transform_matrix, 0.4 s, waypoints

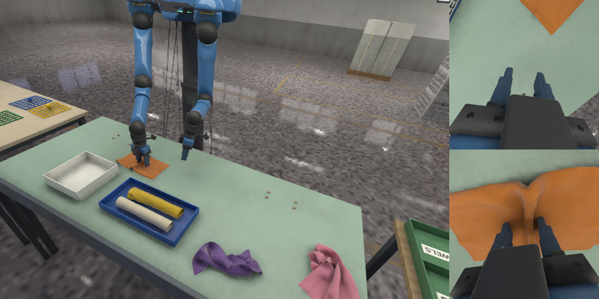R 514 68 15, 0 0 -100, -2 -100 0, 44. L 443 297 111, 17 -17 -97, -86 -51 -6, 39. Base. Camera 1206 836 824, -75 -31 -58, -43 90 8
right matrix: 1.000 -0.022 0.001 0.514 -0.022 -1.000 0.003 0.068 0.001 -0.003 -1.000 0.015; gripper: 0.044
left matrix: 0.481 -0.860 0.173 0.443 -0.845 -0.507 -0.171 0.297 0.234 -0.064 -0.970 0.111; gripper: 0.039
base: 0.000 0.000 0.000

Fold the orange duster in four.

right matrix: 1.000 -0.021 0.000 0.513 -0.021 -1.000 0.003 0.068 0.000 -0.003 -1.000 0.013; gripper: 0.063
left matrix: 0.481 -0.860 0.173 0.443 -0.845 -0.507 -0.170 0.297 0.234 -0.064 -0.970 0.112
